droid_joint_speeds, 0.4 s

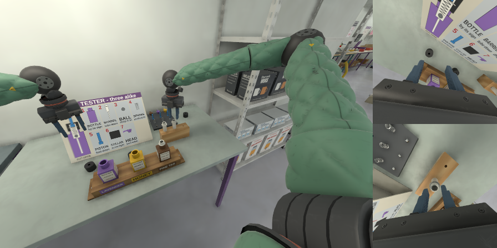R joints 123 47 -125 112 -73 73 95, 724 -244 161, 0 0 -100, -64 -77 0, 31. L joints 105 49 -97 111 -79 91 82, 719 203 212, 0 0 -100, 34 -94 0, 54. Torso joints 624. Base. Camera 143 -39 540, 73 -36 -58, -44 -90 0

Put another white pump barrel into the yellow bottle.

[-0.06, 0.00, -0.02, 0.01, -0.06, -0.06, 0.03, 0.72, 0.00, 0.00, 0.00, 0.00, 0.00, 0.00, 0.00, 0.51, 0.000, 0.000, 0.000, 0.000]
